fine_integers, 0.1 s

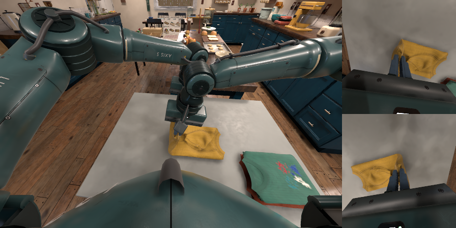R 346 -26 967, 3 16 -99, 9 98 16, 6. L 479 -37 969, 3 17 -98, -10 -98 -17, 6. Base. Head 0 46. Camera 110 0 1300, 69 0 -72, 0 -100 0
34603,-2591,96709,1432,31034,2525,620,47949,-3727,96868,-29646,1544,-242,616,0,0,0,0,8039

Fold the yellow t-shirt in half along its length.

34587,-1725,96707,1287,31045,2519,743,47967,-2753,96835,-29599,1476,-233,686,-93,-560,-32,-18,8034
